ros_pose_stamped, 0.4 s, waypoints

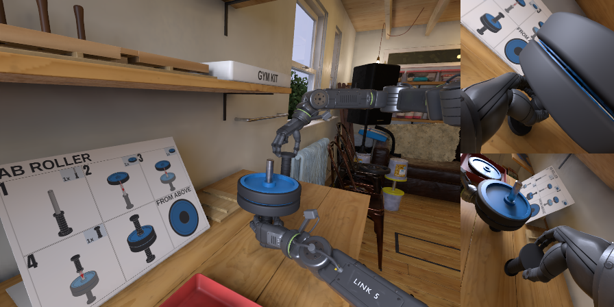R 445 -389 1029, 0 0 -100, 87 49 0, 50, tips 13 8 105, 20 71 105, 5 70 105, -8 34 49, -18 33 45. L 497 -202 881, 11 -99 -9, -99 -12 7, 25, tips 13 -20 104, 21 -56 105, 5 -58 105, -9 -36 47, -18 -35 43. Base. Camera 487 410 1208, 18 -96 -23, -98 -19 2
right_pose: {position: {x: 0.4454, y: -0.3888, z: 1.0288}, orientation: {x: 0.507, y: 0.862, z: -0.001, w: 0.002}}
right_gripper: {position: 0.0498}
right_thumb: {thumb_x: 0.0130, thumb_y: 0.0080, thumb_z: 0.1046}
right_index: {index_x: 0.0196, index_y: 0.0705, index_z: 0.1053}
right_middle: {middle_x: 0.0047, middle_y: 0.0704, middle_z: 0.1052}
right_ring: {ring_x: -0.0081, ring_y: 0.0335, ring_z: 0.0495}
right_little: {little_x: -0.0178, little_y: 0.0332, little_z: 0.0445}
left_pose: {position: {x: 0.4971, y: -0.2018, z: 0.8813}, orientation: {x: 0.569, y: -0.473, z: 0.485, w: 0.467}}
left_gripper: {position: 0.0247}
left_thumb: {thumb_x: 0.0132, thumb_y: -0.0196, thumb_z: 0.1041}
left_index: {index_x: 0.0207, index_y: -0.0560, index_z: 0.1052}
left_middle: {middle_x: 0.0053, middle_y: -0.0579, middle_z: 0.1051}
left_ring: {ring_x: -0.0089, ring_y: -0.0359, ring_z: 0.0471}
left_little: {little_x: -0.0185, little_y: -0.0355, little_z: 0.0427}
base: {forward: 0.0000, left: 0.0000, turn_left: 0.000}

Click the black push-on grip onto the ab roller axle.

right_pose: {position: {x: 0.4538, y: -0.3588, z: 1.1260}, orientation: {x: 0.509, y: 0.861, z: 0.000, w: 0.001}}
right_gripper: {position: 0.0353}
right_thumb: {thumb_x: 0.0160, thumb_y: 0.0530, thumb_z: 0.0886}
right_index: {index_x: 0.0180, index_y: 0.0480, index_z: 0.1010}
right_middle: {middle_x: 0.0043, middle_y: 0.0478, middle_z: 0.0980}
right_ring: {ring_x: -0.0081, ring_y: 0.0340, ring_z: 0.0485}
right_little: {little_x: -0.0178, little_y: 0.0341, little_z: 0.0432}
left_pose: {position: {x: 0.4970, y: -0.2017, z: 0.8791}, orientation: {x: 0.570, y: -0.473, z: 0.484, w: 0.466}}
left_gripper: {position: 0.0100}
left_thumb: {thumb_x: 0.0150, thumb_y: -0.0516, thumb_z: 0.0911}
left_index: {index_x: 0.0177, index_y: -0.0380, index_z: 0.0984}
left_middle: {middle_x: 0.0051, middle_y: -0.0430, middle_z: 0.0992}
left_ring: {ring_x: -0.0091, ring_y: -0.0362, ring_z: 0.0470}
left_little: {little_x: -0.0182, little_y: -0.0355, little_z: 0.0426}
base: {forward: 0.0000, left: 0.0001, turn_left: 0.000}
